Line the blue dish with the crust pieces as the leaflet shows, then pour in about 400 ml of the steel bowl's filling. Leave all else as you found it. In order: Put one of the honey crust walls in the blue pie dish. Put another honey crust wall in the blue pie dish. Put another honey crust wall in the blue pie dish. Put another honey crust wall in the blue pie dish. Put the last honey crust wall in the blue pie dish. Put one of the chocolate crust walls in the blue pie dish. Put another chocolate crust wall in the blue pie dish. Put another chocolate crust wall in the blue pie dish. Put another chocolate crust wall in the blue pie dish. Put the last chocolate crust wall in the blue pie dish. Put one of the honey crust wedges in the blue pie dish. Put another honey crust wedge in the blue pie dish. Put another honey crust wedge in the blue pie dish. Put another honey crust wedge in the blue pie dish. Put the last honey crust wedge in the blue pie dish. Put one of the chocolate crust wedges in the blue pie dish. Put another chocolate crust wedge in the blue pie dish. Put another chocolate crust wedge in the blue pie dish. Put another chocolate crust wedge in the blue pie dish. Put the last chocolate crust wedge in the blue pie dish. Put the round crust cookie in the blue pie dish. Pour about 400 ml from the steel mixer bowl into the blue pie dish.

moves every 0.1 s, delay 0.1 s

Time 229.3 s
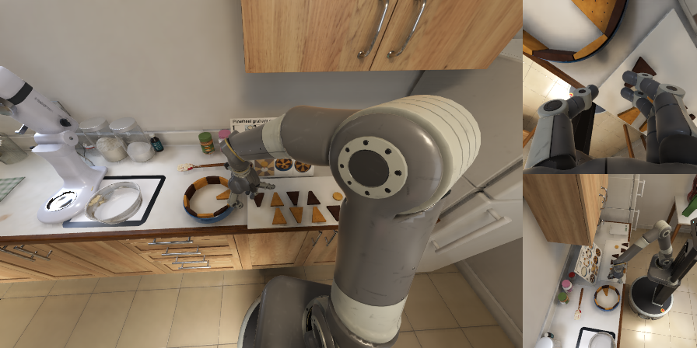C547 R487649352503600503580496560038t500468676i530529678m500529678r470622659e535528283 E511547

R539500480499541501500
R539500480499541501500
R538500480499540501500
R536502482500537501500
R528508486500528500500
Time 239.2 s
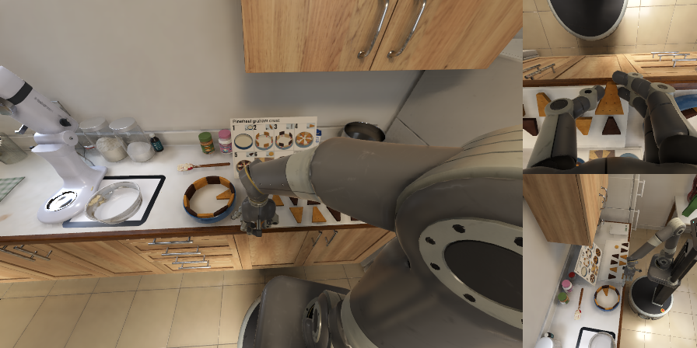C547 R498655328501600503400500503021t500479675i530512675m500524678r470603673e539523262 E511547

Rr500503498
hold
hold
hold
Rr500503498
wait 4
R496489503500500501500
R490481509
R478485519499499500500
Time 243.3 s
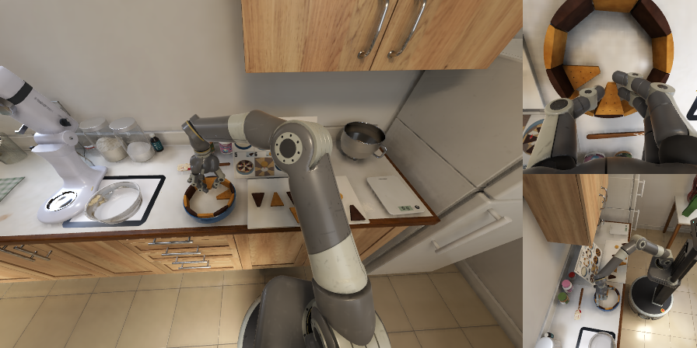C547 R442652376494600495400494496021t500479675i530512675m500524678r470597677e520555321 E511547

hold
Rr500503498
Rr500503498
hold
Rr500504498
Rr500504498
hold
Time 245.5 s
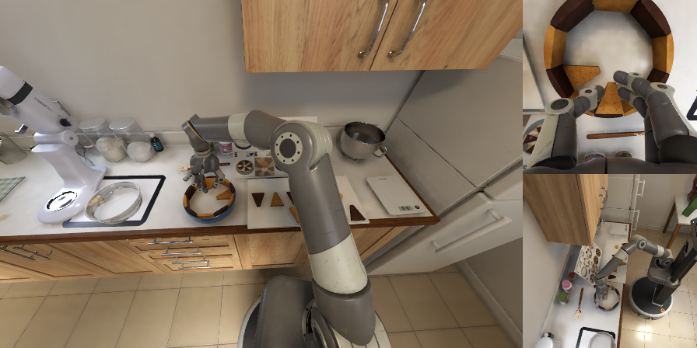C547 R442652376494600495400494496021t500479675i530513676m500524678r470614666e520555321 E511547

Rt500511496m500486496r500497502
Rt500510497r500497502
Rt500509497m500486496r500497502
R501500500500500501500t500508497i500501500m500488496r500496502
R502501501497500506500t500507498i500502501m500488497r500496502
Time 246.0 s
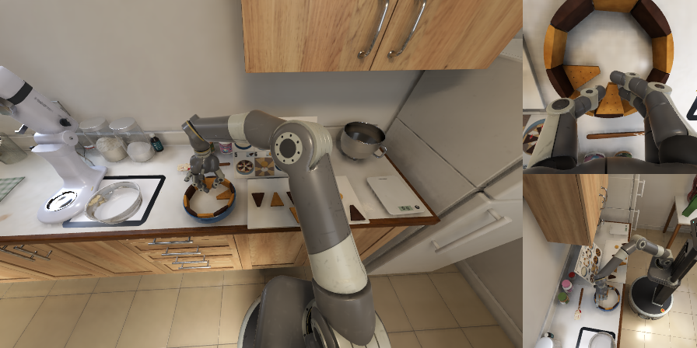C547 R442652376494600495400494496021t500481675i530508675m500525679r470609669e520555321 E511547

R504503502495500510500t500506498m500489497r500496502
R505510502496500507500m500488497r500494503
R502515501t500506498i500501501r500494503
R498516501t500505498m500489497r500494503
R499515503i500502500m500490497r500495502
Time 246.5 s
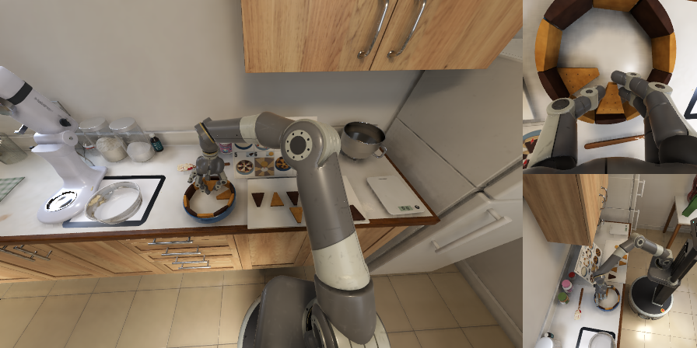C547 R442657376485598489401484496021t500480675i530511676m500525679r470601674e526557325 E511547

R501513503t500504498r500495502
R501511502i500501500r500495502
R500507501t500505498m500489497
R501506501500500500500t500507498i500499500m500488497
Rt500509497i500498499m500488496
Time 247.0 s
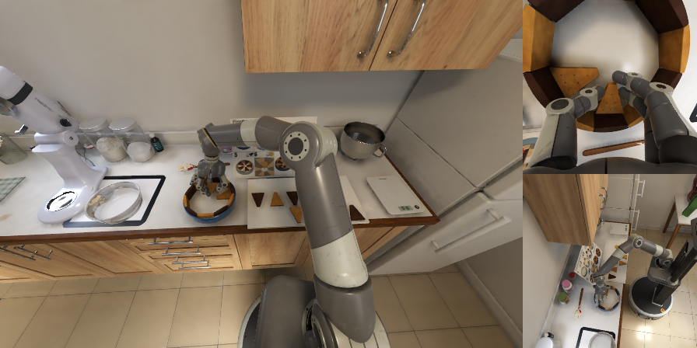C547 R442662378483598490402483496021t500479675i530512676m500524679r470599674e526560327 E511547

R500504502
hold
Rt500508497i500499500
hold
hold
R500500500500500500500
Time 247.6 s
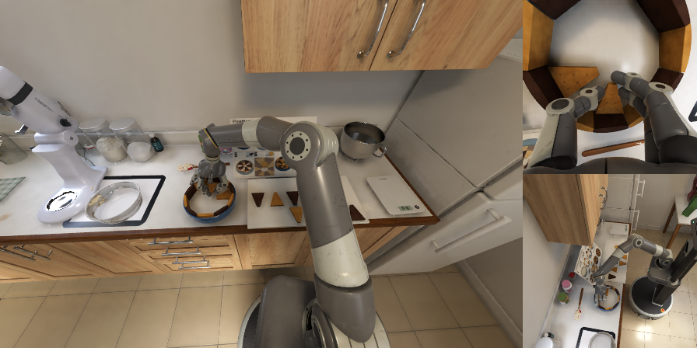C547 R442662378482598490402481496021t500480675i530510675m500524679r470599674e526560327 E511547

hold
hold
hold
hold
R500501501
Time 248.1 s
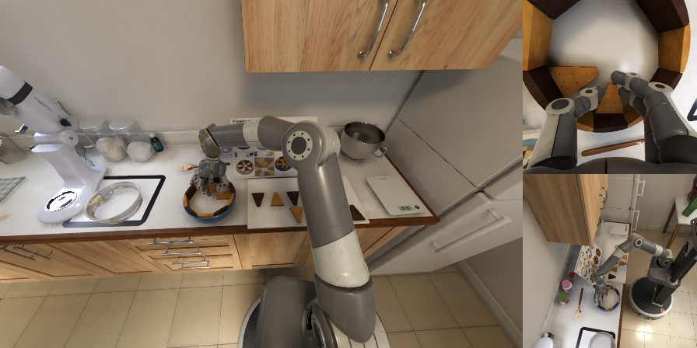C547 R442662378481598490402481495021t500480675i530510675m500524679r470598674e527560327 E511547

R500500500500500500500
hold
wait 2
Rt500504498m500493498r500498501
Rt500501500m500499500r500499500
Rt500499500i500501500m500501500r500501500
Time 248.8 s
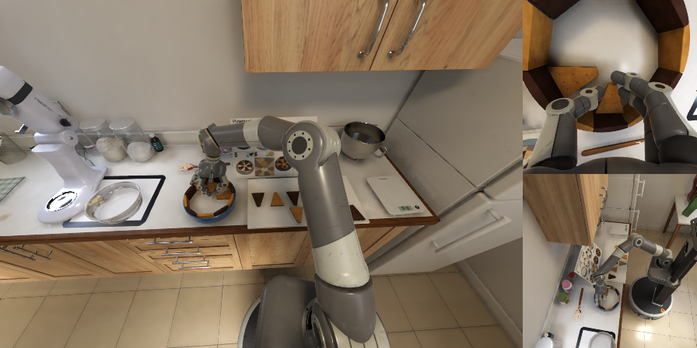C547 R442662378481598490402480495021t500480675i530510675m500525679r470598675e528560327 E511547

Rt500498500i500503500m500502500r500500501
Rt500496499i500505500m500503499r500499500
Rt500494500i500510501m500506499r500504498
Rt500491500i500515502m500506499r500513492
Ri500513502m500502500r500517490
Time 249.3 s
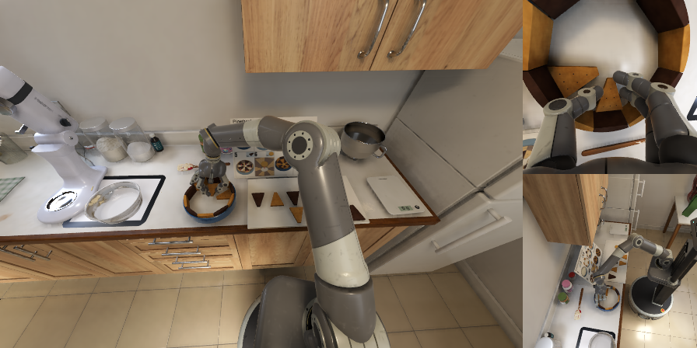C547 R442662378481598490402480495029t500476675i530515676m500528679r470599674e528560327 E511547

Ri500509502m500499500r500517489
Ri500505501r500513490
R500497500500500499500r500509493
R501489500499501497500r500506495
R503479500499502497500
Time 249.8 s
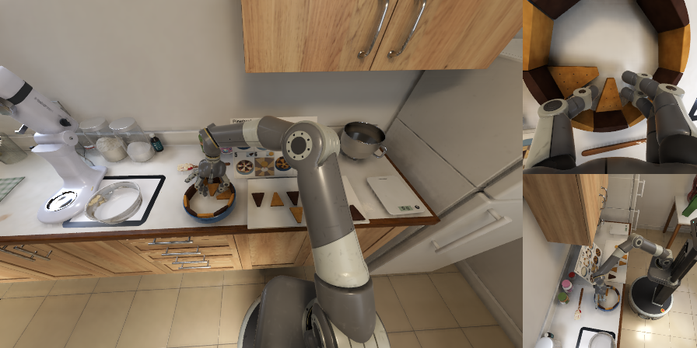C547 R442661378482598490402482496038t500469675i530529678m500530678r470623659e526559326 E511547

R509469498500502498500
R521469495501503499500
R539482490501505498500
R553495487501508497500
R558499486501509497500
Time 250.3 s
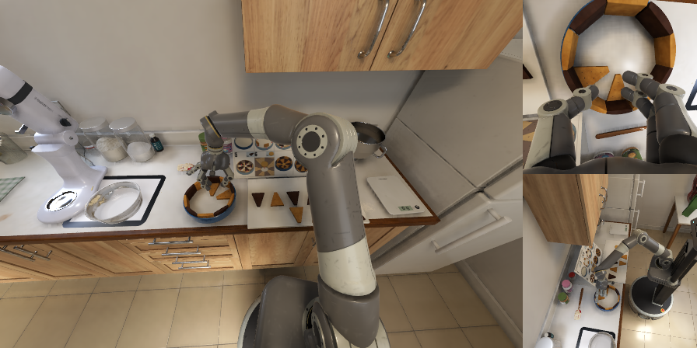C547 R452649376485599492401485501038t500468675i530529678m500530678r470624657e532550319 E511547

R558499486501509497500
R557500486500509496500
R557500486500508496500
R557500486500508496500
R557500486500509496500
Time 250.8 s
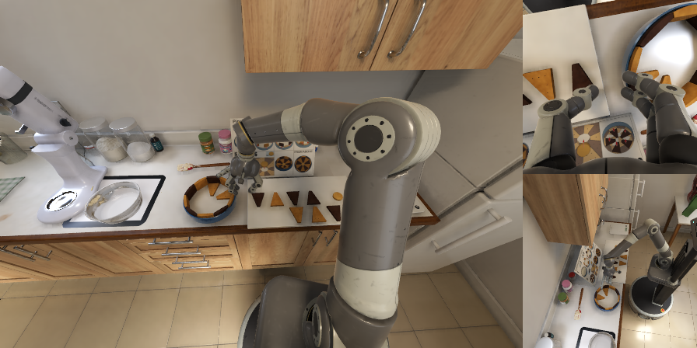C547 R484649368489599497402490518038t500468675i530529678m500530678r470624657e546535301 E511547

R556500486500509497500
R557500486500509496500
R558500486500509496500
R556500486500508496500
R555500487500508496500
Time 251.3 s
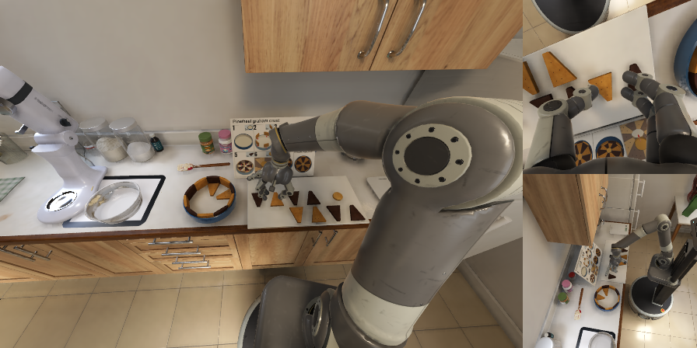C547 R516649360495600499406495535038t500468675i530529678m500530678r470624657e550527283 E511547

R550503488500508496500
R537509491500506497500
R521513495500503498500
R509512498
R502507500
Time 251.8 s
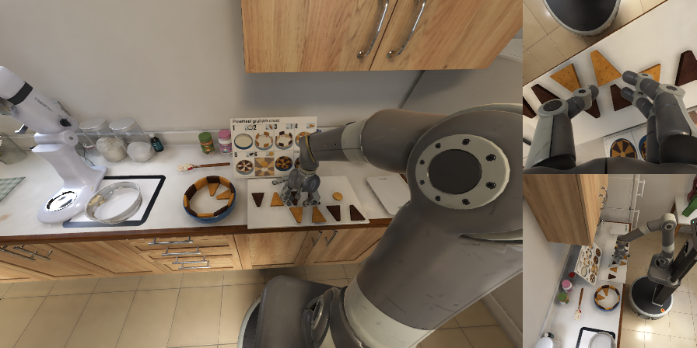C547 R540653355499600500411499546038t500468675i530529678m500530678r470624657e551525275 E511547

R500503500
hold
hold
R497488501t500497500i500503500m500502500
R491478502500501501500t500489500i500512500m500511500
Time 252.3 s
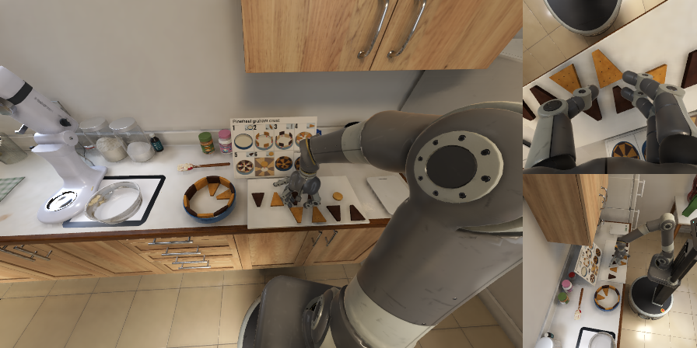C547 R540655355500600500411500546038t500468675i530529678m500530678r470624657e552526276 E511547

R473480505501501503500t500487500i500513500m500512500
R456488510502501505500
R448495512503501505500
R445499513503501506500
R444500512503501507500m500501500
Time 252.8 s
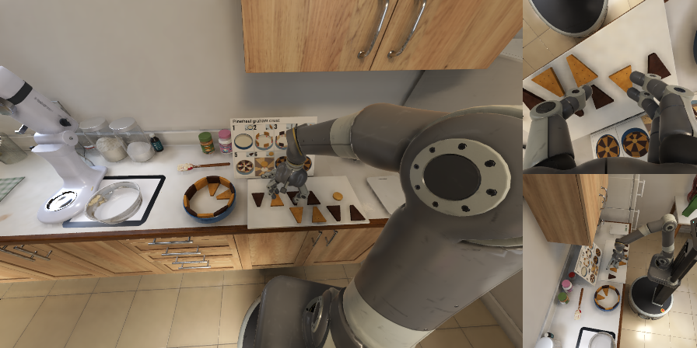C547 R523646359494600503412493547062t500456675i530542678m500541678r470624657e548525275 E511547

R443500513504501507500e501505518
R443500513504502507500
R444500513504502507500
R444500513504501507500
R443500513504501506500
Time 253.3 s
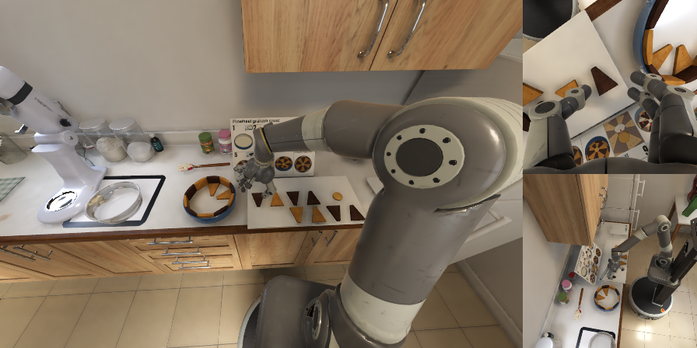C547 R491646366483598510415481549063t500455675i530542678m500542678r470624657e547529286 E511547

R443500513504501506500
R443501512505501507500
R444501512505501507500
R444500513504501507500
R444500513504501507500
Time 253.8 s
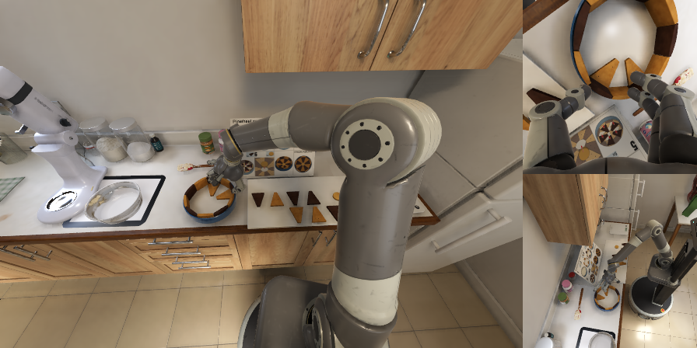C547 R459647373473595517419468549063t500455675i530542678m500542678r470624657e539535299 E511547

R444500513505502507500
R445500512505502506500
R448500512505501506500
R458501510504501505500
R471501507503501504500
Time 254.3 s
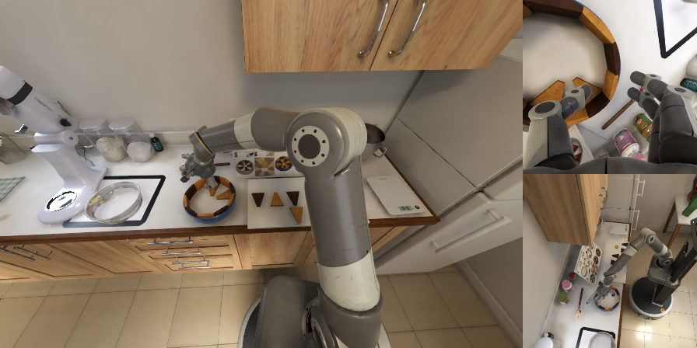C547 R428647380463590523424456549063t500455675i530542678m500542678r470624657e525543309 E511547

R484502505
R493502503502500502500
hold
hold
hold
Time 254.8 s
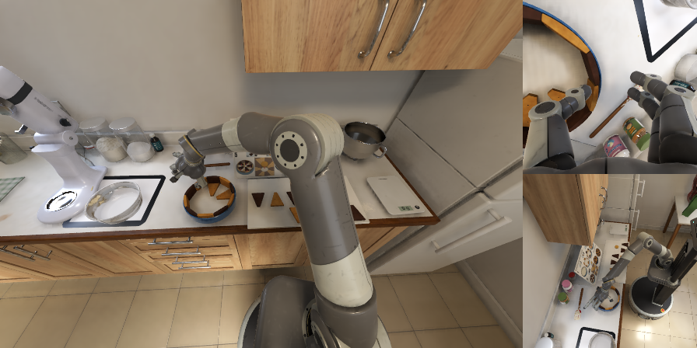C547 R419648382460588526427452548063t500455675i530542678m500542678r470624657e519546310 E511547

hold
R500506500
R500513500
R500520500
R500522501
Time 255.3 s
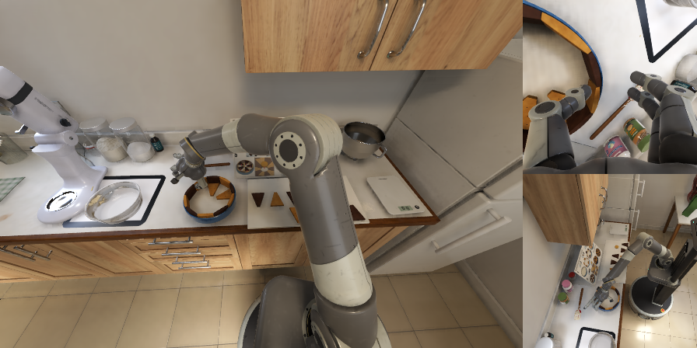C547 R419650382460588527427452548063t500455675i530542678m500542678r470624657e519547311 E511547

R500520501
R499514501
R498508501
R497503501
R496501502
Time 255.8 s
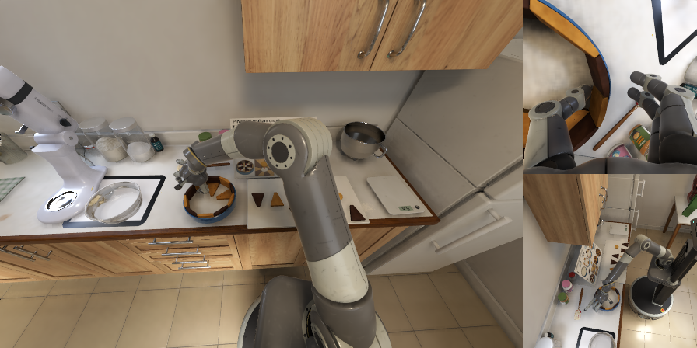C547 R418660382460588527427452548063t500455675i530542678m500542678r470624657e516550314 E511547

R496500503
R495499504
R496499503
R496500502
R497500502
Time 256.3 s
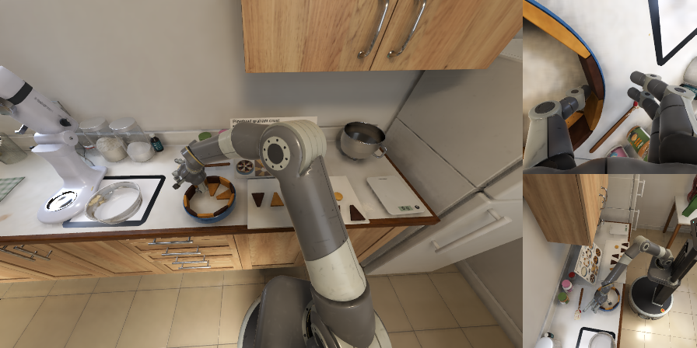C547 R416660384460588527427452548063t500455675i530542678m500542678r470624657e515552315 E511547

hold
hold
R501499499
R503500498
R507500497
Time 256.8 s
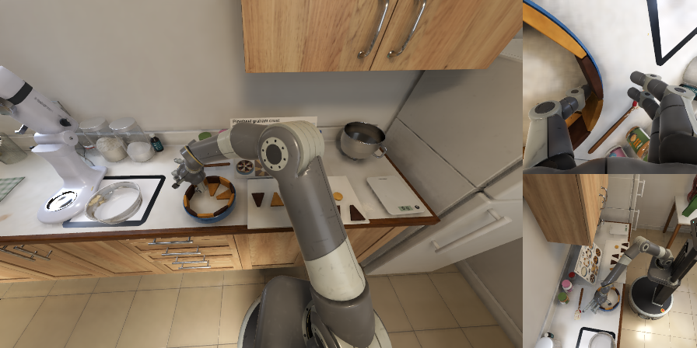C547 R415660384460588527427452548063t500455675i530542678m500542678r470624657e514552316 E511547

R511499496
R515499496
R518500496
R516500497
R512500500
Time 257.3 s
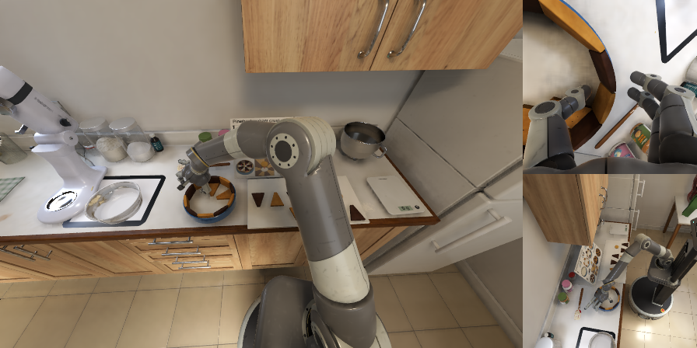C547 R422660382460587527427452548063t500455675i530542678m500542678r470624657e519549314 E511547

R507500501
R504500501
R503500501
R503500502
R503500503
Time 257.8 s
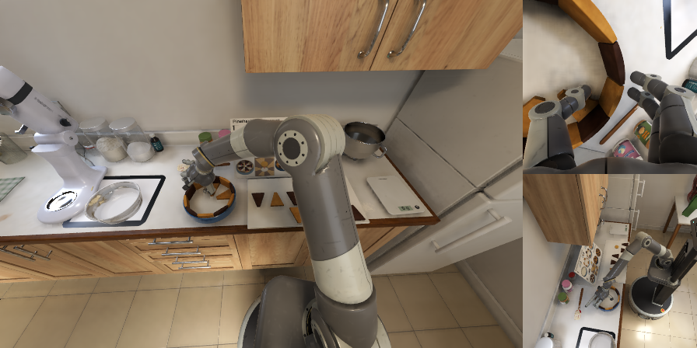C547 R426660383460588527427452548063t500455675i530542678m500542678r470624657e521548314 E511547

R502500503
R502500502
R501500500
R498498498
R496496496
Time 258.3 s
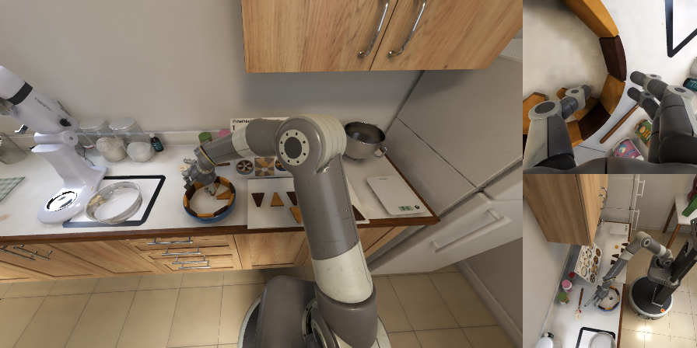C547 R427660384460588527427452548063t500455675i530542678m500542678r470624657e522548314 E511547

R497490496
R498483497
R499476499
R500474500
R500483500
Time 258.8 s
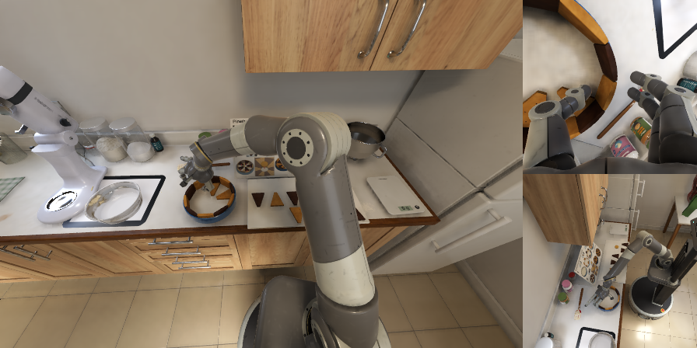C547 R425652382460588527427452548063t500455675i530542678m500542678r470624657e523545311 E511547

R500495500
hold
hold
R513500497499499499500t500504501i500496500m500496500
R527500493498499497500t500503500i500498500m500497499r500499500
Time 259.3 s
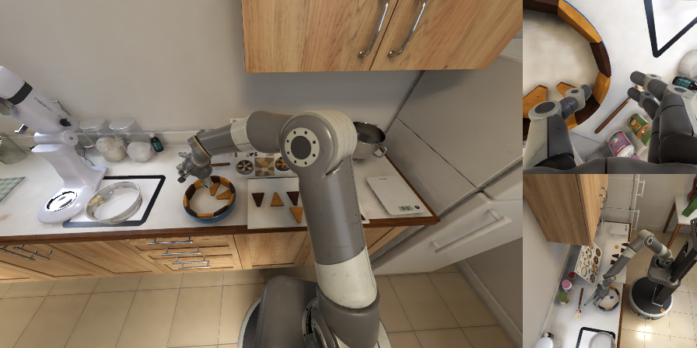C547 R425648382460588527427452548063t500455675i530542678m500542678r470624657e524544310 E511547

R542499491497499496500i500497500m500497500r500500499
R551499487496499494500t500504500i500497500m500497500r500499500
R556500487496499494500t500508499i500493499m500494499r500497503
R557500486495498494500t500502500i500498500m500498500r500501500
R559501486495498493500t500499500i500501500m500502500
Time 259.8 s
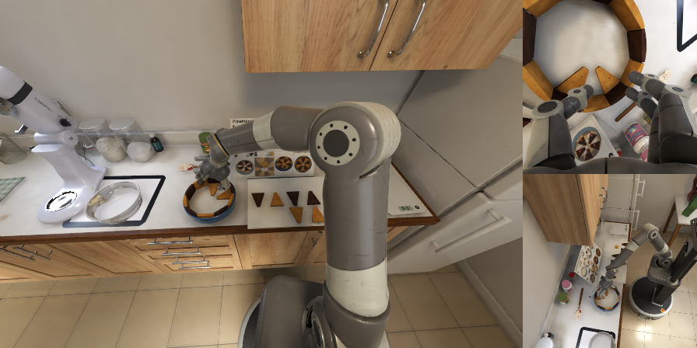C547 R449648377467592522422460549053t500460676i530538678m500537678r470623658e536537303 E511547

R559501486495499493500r500502498e522489482
R558500486495499493500m500502500e520490481
R558500486495499493500
R558500486495499493500
R558500486496498493500
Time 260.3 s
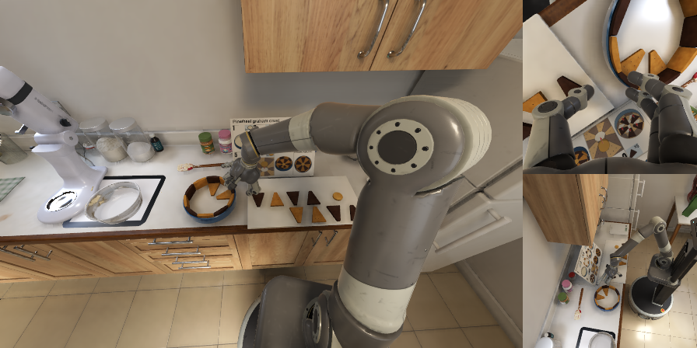C547 R481649369477596514417474549055t500460676i530538678m500538678r470624657e547531291 E511547

R558501486496498493500
R558501486495499492500
R558500487495499492500
R558500487495499493500
R558500486496499493500
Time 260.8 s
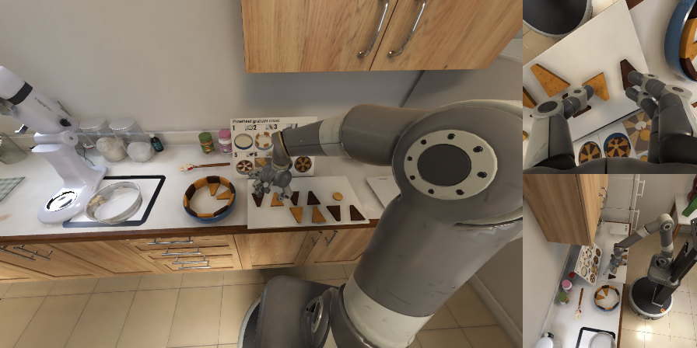C547 R514649361489599506413488548055t500460676i530538678m500538678r470625657e550526279 E511547

R555502487496499493500
R542508490497499494500
R528514494498499496500
R515513497
R505508499
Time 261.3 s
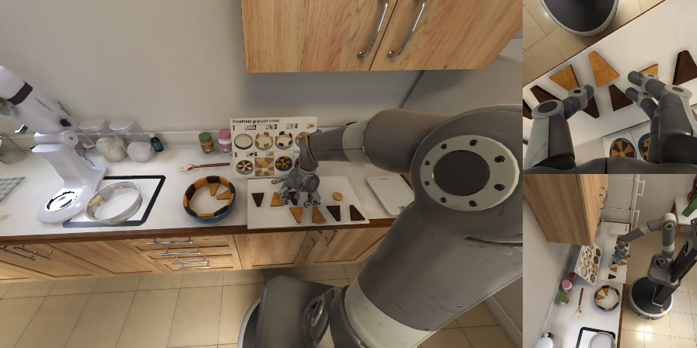C547 R539652355499600501411499546055t500460676i530538678m500538678r470625657e552525275 E511547

R500504499
hold
hold
hold
R500504500
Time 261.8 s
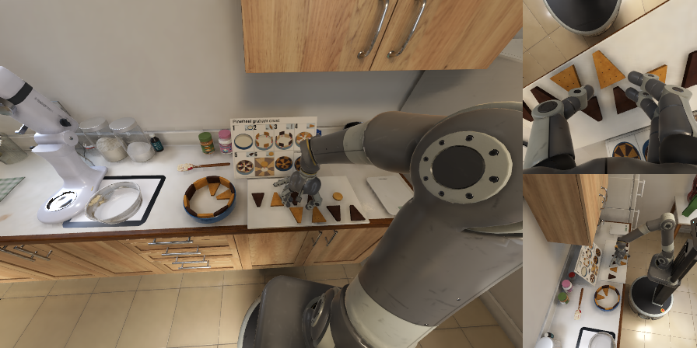C547 R540655354500600500411499546055t500460676i530538678m500538678r470625657e553526276 E511547

R500510500
R500515500
R500516499
R500514499500500499500
R500510500
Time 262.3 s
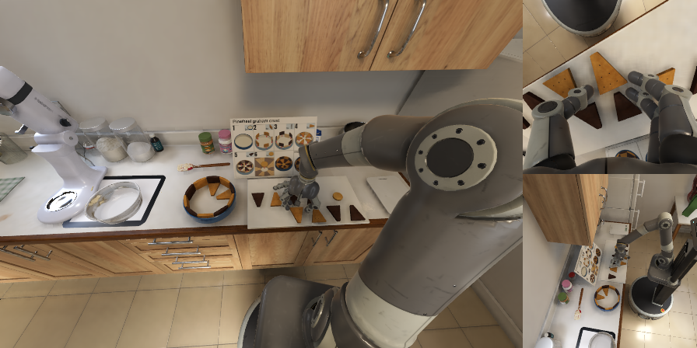C547 R540661354500600500411500546055t500460676i530538678m500538678r470625657e555527280 E511547

R499506500
R500503500
hold
hold
Rt500508500i500492500m500492500
Rt500501500i500499500m500499500r500499501
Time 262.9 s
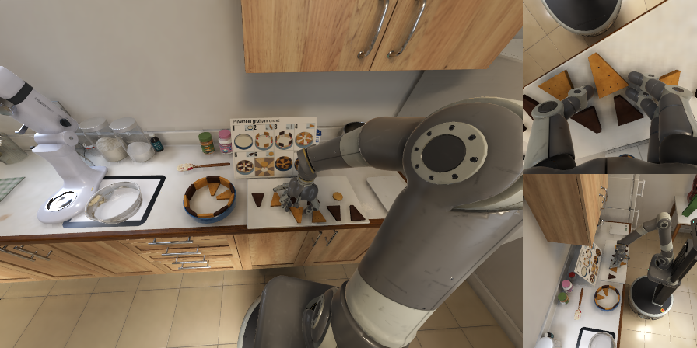C547 R540664354500600500411500546055t500460676i530538678m500538678r470625657e556528283 E511547

Rt500503500i500498500m500498500r500496504
Rt500503500i500498500m500498500r500495505
Rr500493506
Rr500493505
Rt500502500i500498500m500498500r500496503
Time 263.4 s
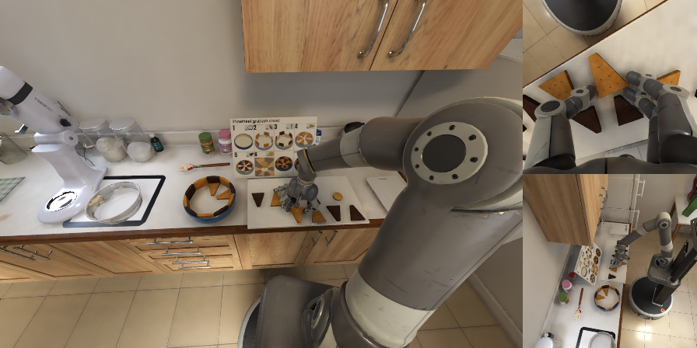C547 R540664354500600500411500546045t500465676i530534678m500534678r470620661e556528283 E511547

Rt500502500i500497500m500498500r500495503
Rr500495503
Rt500502500m500498500r500495503
Ri500498500
Rt500502500m500498500
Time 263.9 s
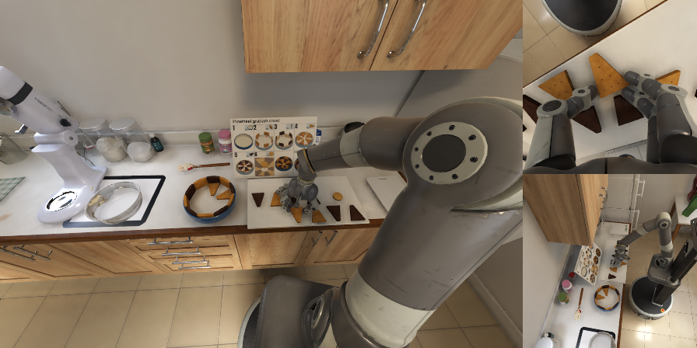C547 R540664354500600500411500546040t500467676i530532678m500531678r470611667e556528283 E511547

R499500497500501500500i500497500
R498500491500503500500t500502500
R497500485500504500500t500503500
R496500480500505500500m500498500
R496500481500505500500i500497500
R496501485500504500500t500503499
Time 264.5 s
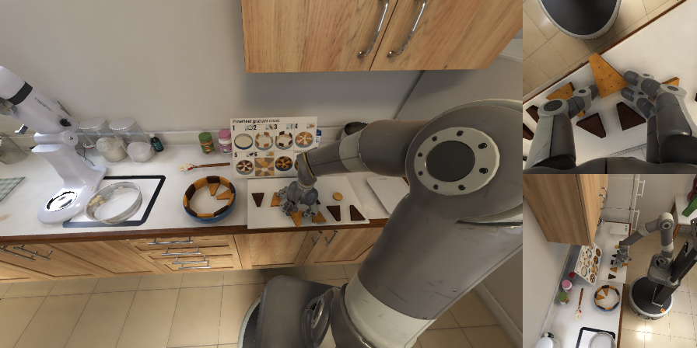C547 R539664348500600500414500552038t500468676i530531678m500530678r470611667e553526278 E511547

R498501490
R499500494499501500500
R499501496
hold
hold
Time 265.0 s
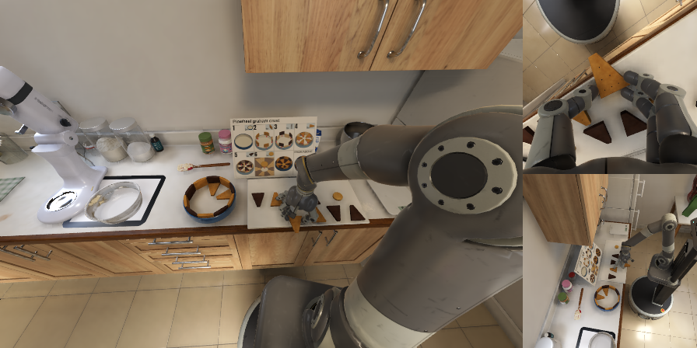C547 R538664343500600500417500555038t500468676i530531678m500530678r470611667e550525274 E511547

hold
R500500500t500501500i500498500m500499500
R500499500t500501500i500499500m500500501
R500496500t500498500i500502500m500502500
R500492500t500497500i500503500m500503500
R500492497500496500500
R500494493501490500500t500497500m500502500r500507496
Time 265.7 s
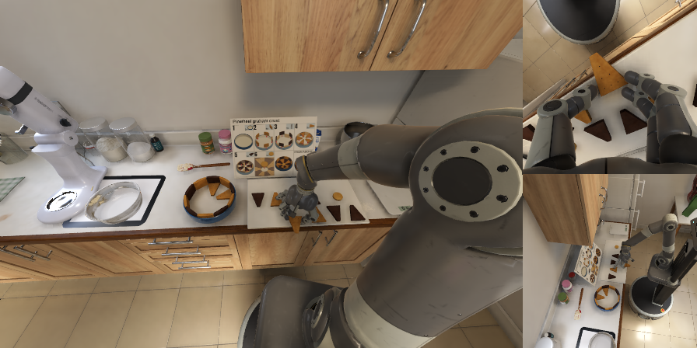C547 R537661343500600500416500554042t500466676i530533678m500532678r470611667e549525272 E511547

R498497485501480500500r500510493
R496499479501472499500t500499500m500501500r500510492
R496502477501470499500r500506495
R497505478501472500500r500503497
R499509486501482500500r500503497
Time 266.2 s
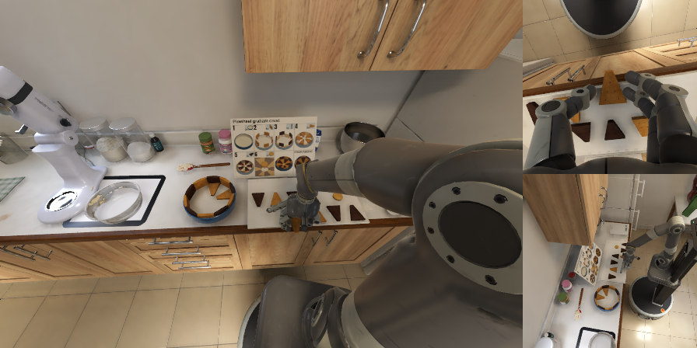C547 R536661333501600502401500512045t500464676i530534679m500533678r470619662e543523262 E511547

R500511495500493500500r500505496
R500509500r500505496
R500505500
Rr500505496
R500500500
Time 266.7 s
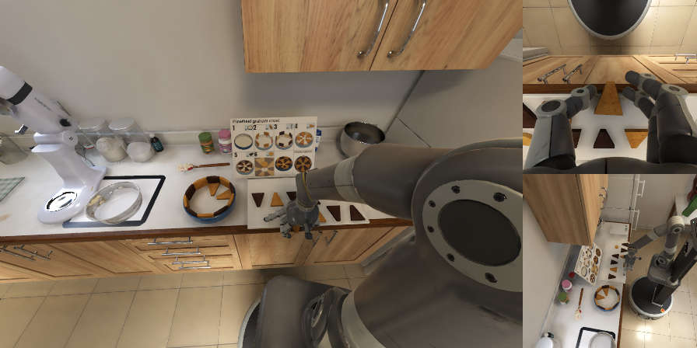C547 R536665330500600503400500501045t500464676i530534679m500533678r470622659e543523262 E511547

hold
hold
Rt500505500i500495500m500495500
Rt500512500i500487500m500487500
Rt500512500i500487500
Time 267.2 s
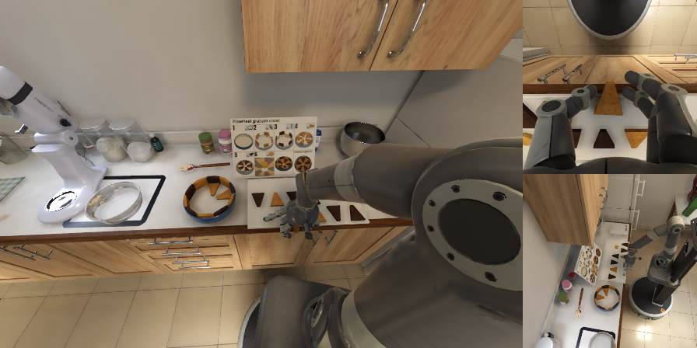C547 R536665331500600503400500501041t500466676i530532679m500531678r470623659e543523262 E511547

Rt500512500i500488500m500489500
Rt500504499i500496499m500497499r500501499
Rt500507497i500495497m500493497r500498502
Rt500511495i500493496m500489495r500494505
Rm500489496r500491507
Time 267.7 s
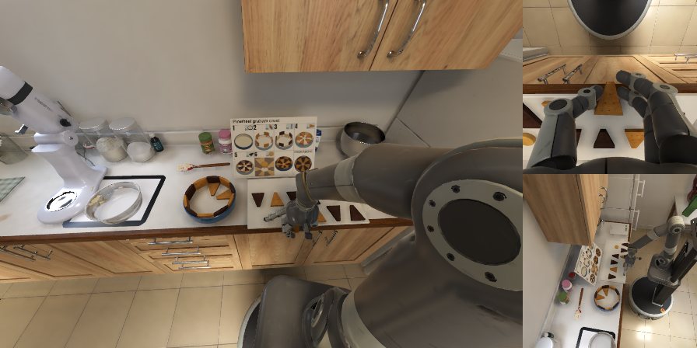C547 R536665331500600503400500501022t500477676i530517677m500522678r470621660e543523262 E511547

Rt500511496i500495499m500488496r500491507
R500497500t500510497m500487496r500494504
R500493500r500497502
R500487500m500486496
R500483500
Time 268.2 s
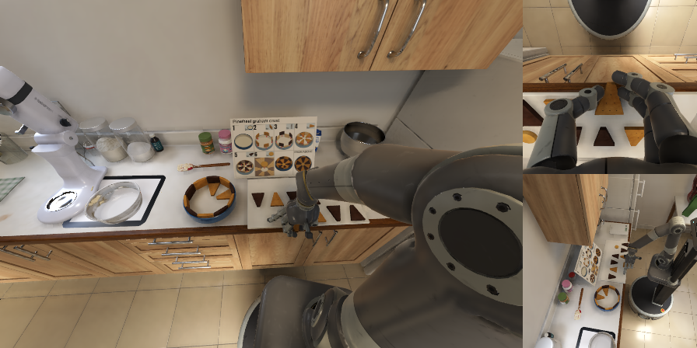C547 R536663330500600503400500501021t500479675i530512675m500523678r470606671e542523261 E511547

R500481500
R500483500
R500490500
hold
Ri500499500m500484495r500502499
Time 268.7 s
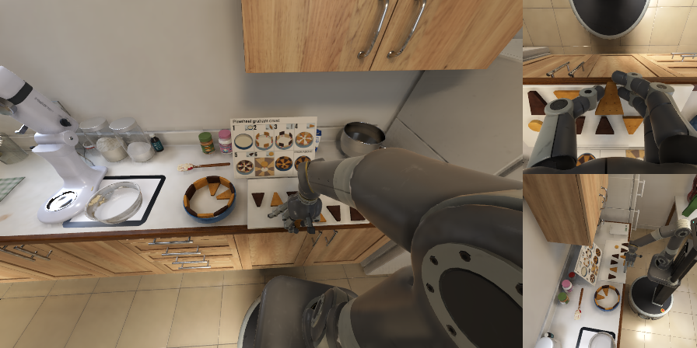C547 R536655331500600503400500501021t500479675i530511675m500523679r470606672e537523253 E511547

hold
Rr500503498
Rr500503498
Rr500503498
Rr500503498
Rr500503498
Rr500503498
Rr500503498
